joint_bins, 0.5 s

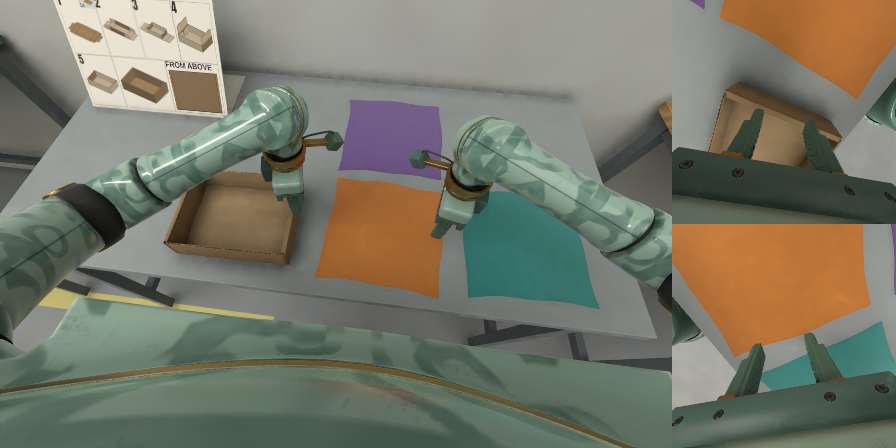R joints 49 36 -63 108 96 -120 25, 405 -169 886, -2 0 -100, 97 -25 -2, 48. L joints 47 27 -57 105 96 -129 28, 420 127 900, 1 0 -100, -98 -21 -1, 48. Torso joints 384. Base. Head 7 63. Camera 113 6 1400, 45 6 -89, 12 -99 0

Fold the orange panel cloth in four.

128 128 128 128 128 128 128 112 128 128 128 128 128 128 128 112 128 130 85 128 128 128
